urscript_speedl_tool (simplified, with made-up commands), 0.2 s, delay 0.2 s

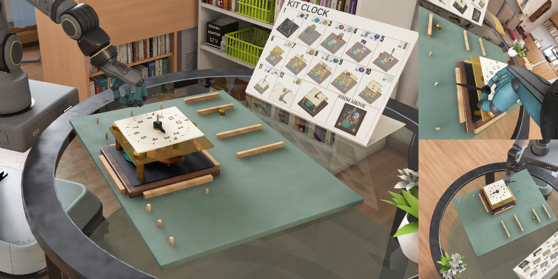R -163 530 1085, 0 100 1, 94 0 -33, 7, tips 15 25 91, 15 51 92, 6 38 54. Base. Camera 649, 1 49 87, 100 -3 0

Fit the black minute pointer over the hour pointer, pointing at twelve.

speedl(in_tool([-0.004, 0.000, 0.000, 0.00, 0.00, 0.00]), a=5)
rq_move(255)
set_thumb([0.000, 0.000, 0.000])
set_index([0.000, 0.000, 0.000])
set_middle([0.000, 0.000, 0.000])
set_base([0.000, 0.000, 0.00])
